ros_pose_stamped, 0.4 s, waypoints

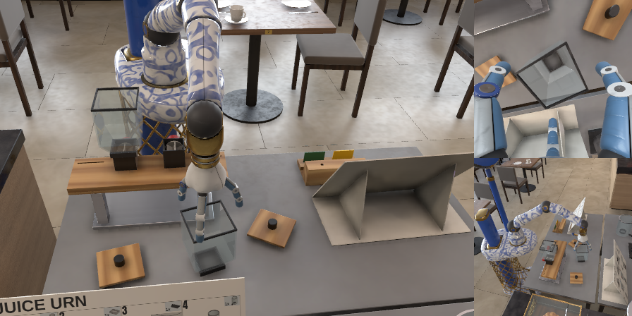R 645 -72 192, 1 0 -100, 87 48 1, 142, tips 0 -80 147, 69 40 146, -69 40 146. Base. Camera 1294 -304 891, -71 33 -62, 40 92 3
pose: {position: {x: 0.6445, y: -0.0720, z: 0.1918}, orientation: {x: 0.508, y: 0.862, z: 0.005, w: 0.004}}
gripper: {position: 0.1421}
thumb: {thumb_x: 0.0000, thumb_y: -0.0800, thumb_z: 0.1468}
index: {index_x: 0.0693, index_y: 0.0404, index_z: 0.1464}
middle: {middle_x: -0.0694, middle_y: 0.0396, middle_z: 0.1464}
base: {forward: 0.0000, left: 0.0000, turn_left: 0.000}

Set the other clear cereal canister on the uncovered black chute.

pose: {position: {x: 0.6446, y: -0.0737, z: 0.1520}, orientation: {x: 0.504, y: 0.864, z: 0.005, w: 0.003}}
gripper: {position: 0.1416}
thumb: {thumb_x: 0.0000, thumb_y: -0.0799, thumb_z: 0.1468}
index: {index_x: 0.0692, index_y: 0.0404, index_z: 0.1464}
middle: {middle_x: -0.0693, middle_y: 0.0395, middle_z: 0.1464}
base: {forward: 0.0000, left: -0.0001, turn_left: 0.000}
